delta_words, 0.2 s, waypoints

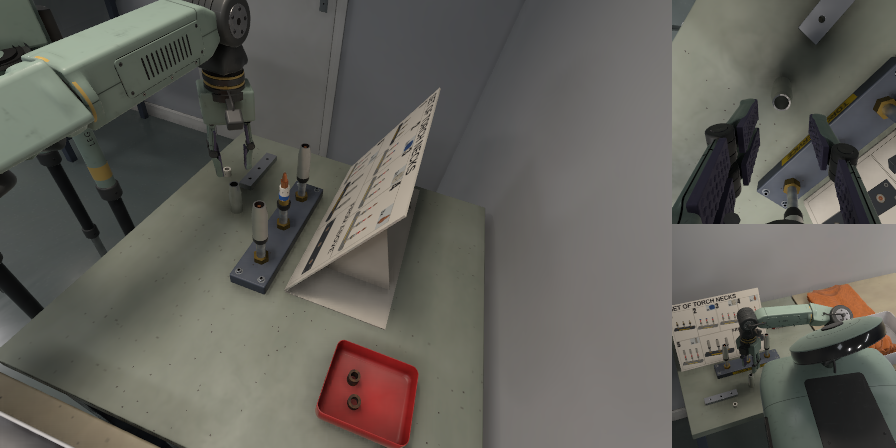R -146 393 527, 0 100 0, 93 0 37, 42. Base. Camera 526, 10 71 70, 99 -14 0

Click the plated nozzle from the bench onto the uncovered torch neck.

R left 4 down 15 away 2 ccw 10 B500500500
